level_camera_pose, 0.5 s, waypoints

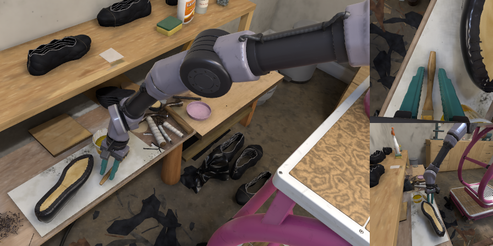R -169 920 630, -23 96 -17, -90 -15 41, 25. Camera 945, 7 72 69, 100 -10 0
R458730408477596483410485541025

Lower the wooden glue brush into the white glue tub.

R458730407477596483410485541000
